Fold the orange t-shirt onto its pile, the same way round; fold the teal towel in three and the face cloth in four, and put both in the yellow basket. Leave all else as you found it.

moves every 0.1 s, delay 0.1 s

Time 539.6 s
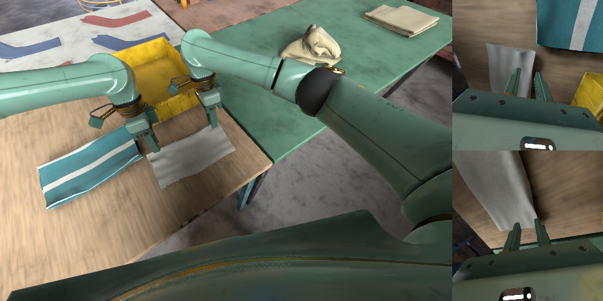C560 R493616337511598482464521591034e551563314 L449615316512597479464524590033e394544277

R506494493504510501500 L510493506505511500500
R507496491504513500500e517502501 L512495506504513499500
R507497490503516500504 L513497507504516499504
R507498489503517500500 L515498509503518499500
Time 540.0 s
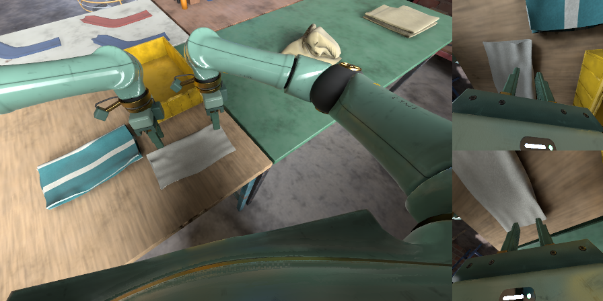C560 R495614334507599486482515597038e558563315 L454613318509598483482518597037e398544279

R508499489503518500500 L517498511503518499500
R509499487503518500500 L519498512504518499500
R510499487503519500500 L521498512504518499503
R510498487503519500500 L522498513504518499500
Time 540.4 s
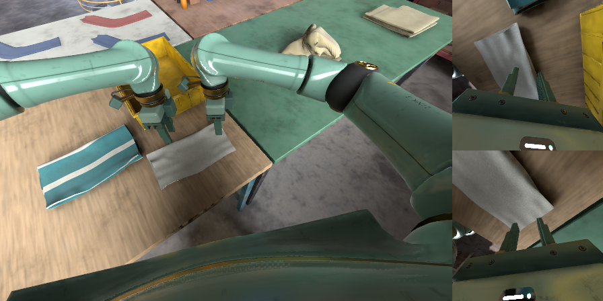C560 R499614329504599490508510599038e566562315 L461613323507599486508514599040e405545284

R510499487503518500504 L522498514504518499500
R509499488503518500500 L522499514504518499500
R508499488503518500503 L522499514504518499503
R508499490503518500500 L522499513504518498500
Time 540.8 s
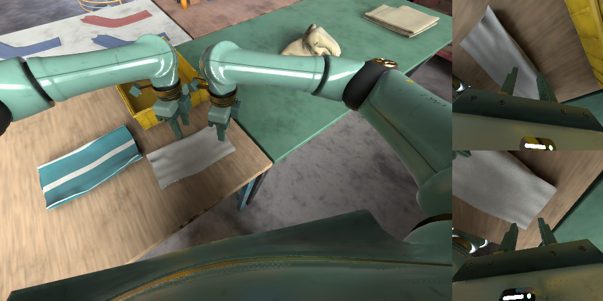C560 R502613324502600494534505594044e573560315 L471612329504599489534509594043e414547288

R507499491503518500500 L521499512504518498500
R505500492503517500500e507500499 L520499511504517499500
R504500494502516500500 L518500510503516500500
R503501495501515500500 L518501510502515500500
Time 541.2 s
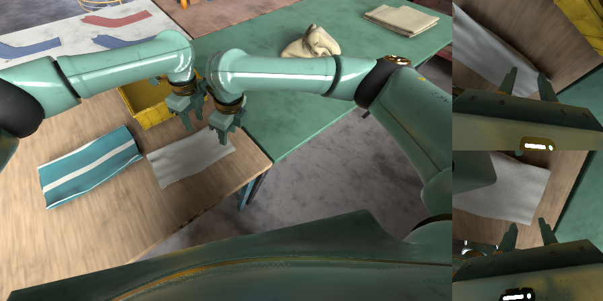C560 R505613321500600499556501583044e576559315 L479612334504600492556504583043e423550291

R502501495501514501500 L519502511502514500500
R502502495501514501500 L519503511502514500500
R502503495501514501500 L519503510502514500500
R502504496501514500500 L518504509503514499500
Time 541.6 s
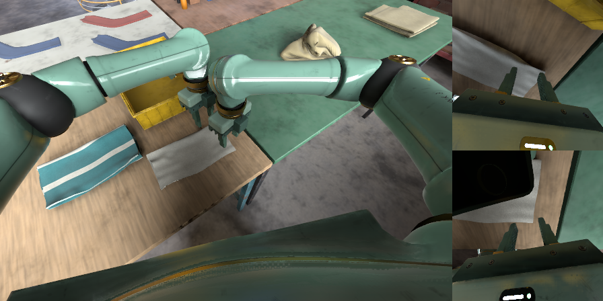C560 R506614319499600500572500569044e578559315 L487614339502600494572503569043e433552293

R501505496501513500500 L515505508503513499500
R501505497501513501500 L512506506502513500500
R501505498501513501500 L510505504502513500500
R500505499500510501500 L507506501502510501500
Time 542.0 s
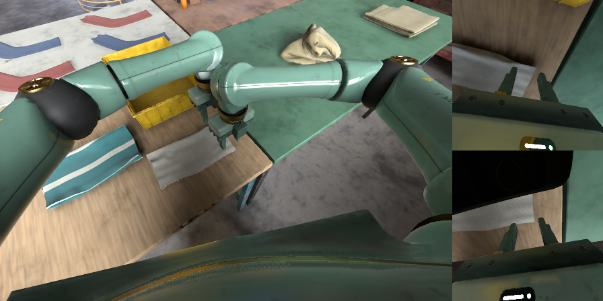C560 R506617318498600502584500554044e579559314 L492616342502600496584501554043e440554293

R499506499499506501500 L503507499501506501500
R499507500 L501507497501502502500
R499508501498501501500 L501507497501500502500
R498507501498500501500 L501507497501500502500
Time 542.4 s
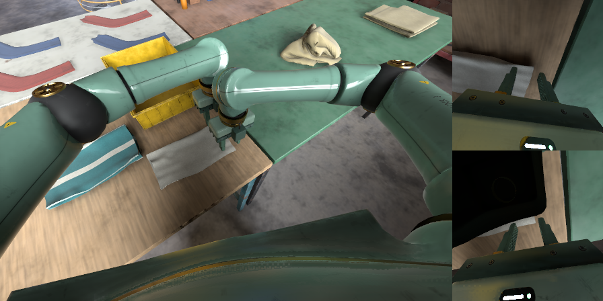C560 R506620318497600500587502549044e579561314 L493619341499600497587502550043e442556293

R498506501 L500507498500500502500
R498505501499499501500 L500505498
R499503501 L500503499500500501500
L500501499
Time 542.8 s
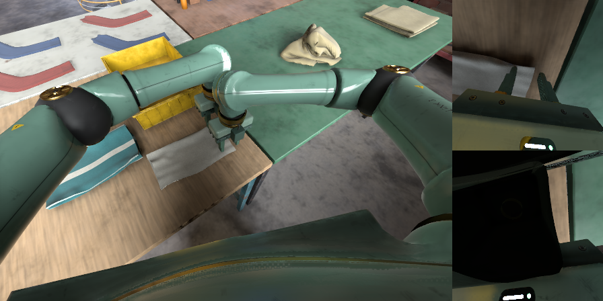C560 R505622319496600498587504550044e579563313 L493622341497600497587504549043e443557292

R500500500
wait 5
L500499500
hold
hold
hold
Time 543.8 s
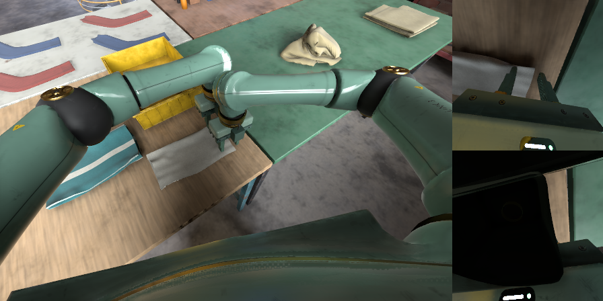C560 R505622319496600498587504550044e579563313 L493622341497600497587504549043e443557292

R501502498 L500501498
R501505496499501500500 L499505495501500500500
R501508496 L498509494
R500508498 L498509496
R500507499 L499507499
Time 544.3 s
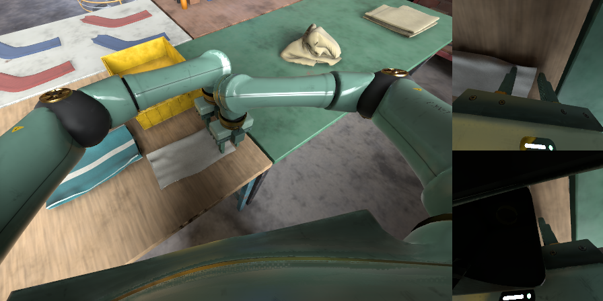C560 R505625318496600497587505549044e579565313 L493624339497600498587504549043e442559292

R500506500 L500506500
R500506500 L500506500
R500505500
R500504500 L500505500
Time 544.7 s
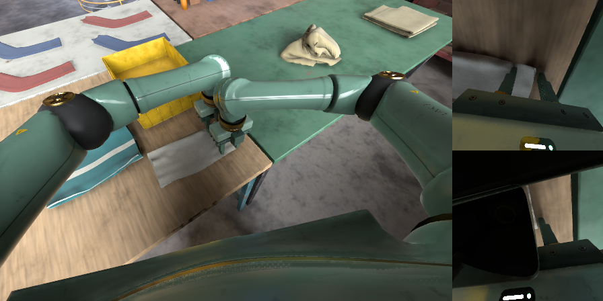C560 R505626319497600498587504549044e579565313 L492625340497600499587503550043e442559292

L500504500
R500503500
hold
L500503500
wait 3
R500503500500500500500
R500503500500499500500
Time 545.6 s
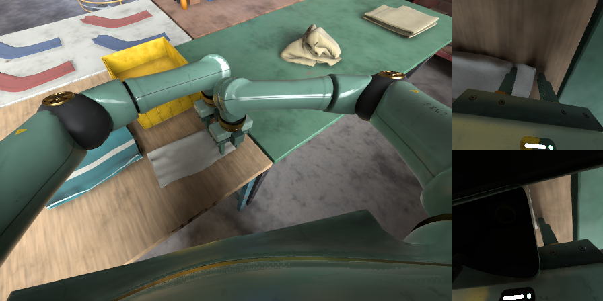C560 R505626318497600498587504549044e579565313 L492625340497600498587503550043e442559292

R500502499 L500503499499500501500
R499503499 L499504499
R498503498499500500495 L498504498500500501496
R497503498 L497503498
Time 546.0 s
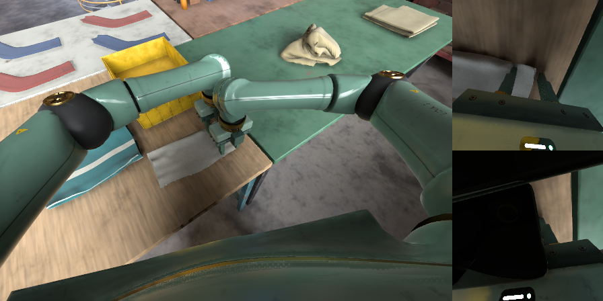C560 R505626318497600499587503550044e578565313 L492625339497600498587504550043e442559292

R496503497499500501491 L496503497499500501494
R496503497 L495503497
R497503498499500501493 L496503497499500501493
R496502497 L495503497499500502500
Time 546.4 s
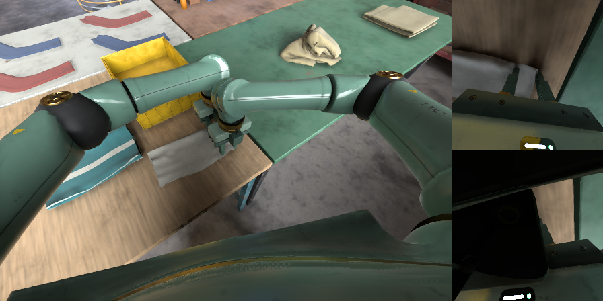C560 R504626317496600498587504550028e577565313 L491625339496600498587504550029e440559292

R497503498499500501496 L496504498499501502496
R496503497 L496504498
R497503498499500501495 L495503497498500502493
R496503497 L494504497
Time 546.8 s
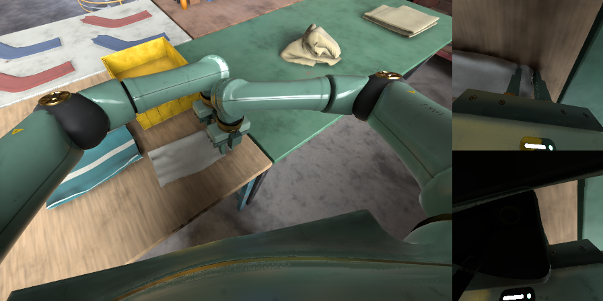C560 R503626317495600497587506549019e577566313 L490625338495600498587506549019e440559292

R497503497499500502495 L496504498499500502495
R497502497 L495503498499500503500
R498503498499499501496 L496504498498500503496
hold
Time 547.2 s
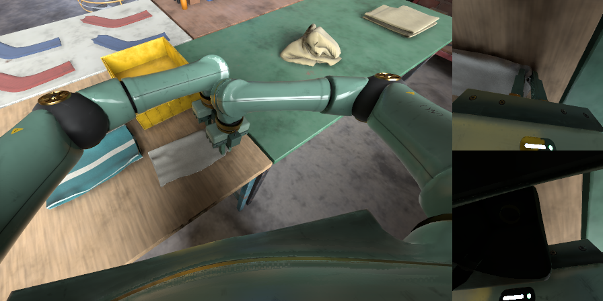C560 R502626316493600496587508549012e577566312 L489625338492600496586509550012e441558292

hold
hold
R499503499499500500494 L497503498500500501494
R499503499499500500494 L497503498500500501494
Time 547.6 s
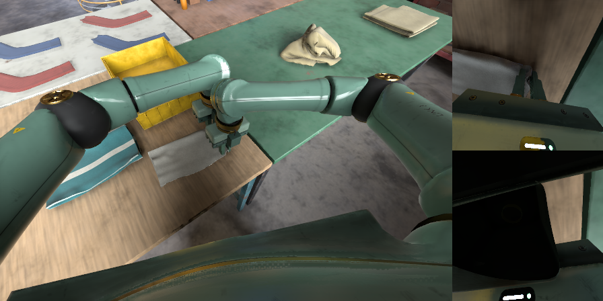C560 R502626316493600496586508550011e577566313 L489625338492600495586510550009e441558292

R500503499500500500495
R500503499500500500495 L499504500
R500504499500500500495
hold
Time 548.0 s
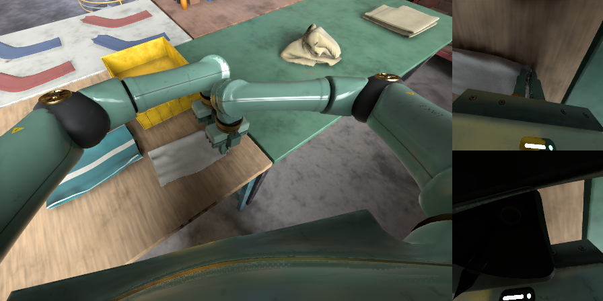C560 R502626316493600496586508550011e577566313 L489625337491600496586510550008e441558292

R500503499499500500500 L499503500
hold
hold
hold
R500501499501500500500 L499501500499500499500
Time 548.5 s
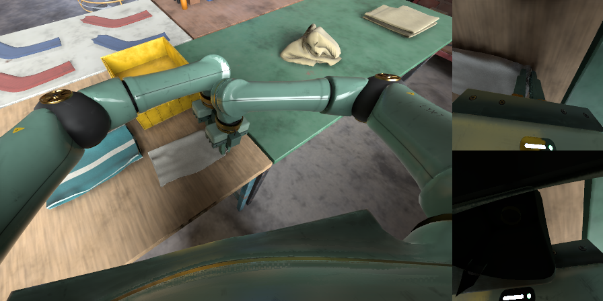C560 R502626316492600496586509550010e577566313 L489625337491599496586510550008e441558292

R500499499501500501500 L499499500498500499500
R499494499502500501500 L498494499498500499500
R498489498502500501500 L497490498498500498500
R496485496502500501500 L495487497497500498500
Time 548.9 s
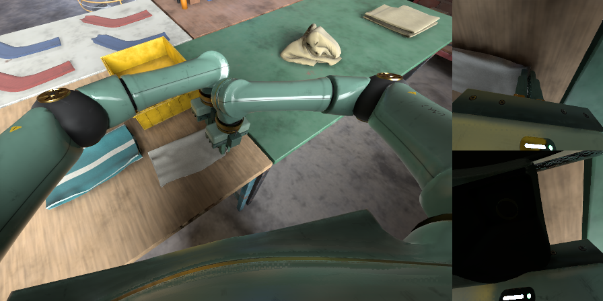C560 R501623316491600498586509550011e578565313 L488623337493599493586510549004e440557292

R493484496502500501500 L493484496
R491484494502500501500 L491483495498500499500
R489484492502500501500 L488483493498500499500
R486484491 L485484492
